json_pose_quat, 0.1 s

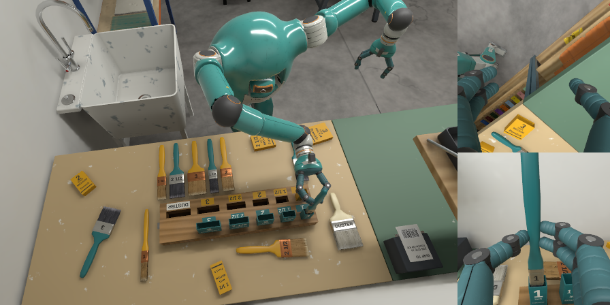R 694 -96 210, 96 -29 -6, -29 -96 0, 10, tips 0 -13 143, 12 14 145, -12 13 145. L 279 427 177, -1 0 -100, 85 52 -1, 92, tips 0 55 146, 12 -54 147, -12 -54 147. Base. Camera 842 -411 1010, -46 14 -88, 37 93 -5
{"right": {"position": [0.694, -0.096, 0.210], "rotation": [0.102, 0.720, -0.104, 0.679], "gripper": 0.010, "thumb": [0.000, -0.013, 0.143], "index": [0.012, 0.014, 0.145], "middle": [-0.012, 0.013, 0.145]}, "left": {"position": [0.279, 0.427, 0.177], "rotation": [0.004, -0.489, -0.872, 0.001], "gripper": 0.092, "thumb": [0.000, 0.055, 0.146], "index": [0.012, -0.054, 0.147], "middle": [-0.012, -0.054, 0.147]}, "base": [0.000, 0.000, 0.000]}

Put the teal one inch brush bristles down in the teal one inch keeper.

{"right": {"position": [0.694, -0.096, 0.193], "rotation": [0.102, 0.720, -0.105, 0.678], "gripper": 0.000, "thumb": [0.000, 0.003, 0.136], "index": [0.012, -0.001, 0.139], "middle": [-0.012, 0.000, 0.140]}, "left": {"position": [0.279, 0.427, 0.176], "rotation": [0.004, -0.490, -0.872, 0.001], "gripper": 0.093, "thumb": [0.000, 0.055, 0.145]}}
